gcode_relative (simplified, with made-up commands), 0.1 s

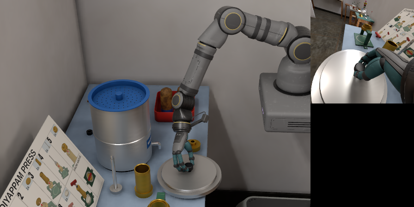R 426 283 791, -38 23 -90, 53 85 0, 25, tips 13 20 104, 18 57 105, 3 58 105. Base. Camera 348 1476 1780, 13 -84 -53, -99 -12 -5

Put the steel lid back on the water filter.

G91 G1 X0.2 Y-0.2 Z19.3 A0.0 B0.0 C-1.0 S9.6
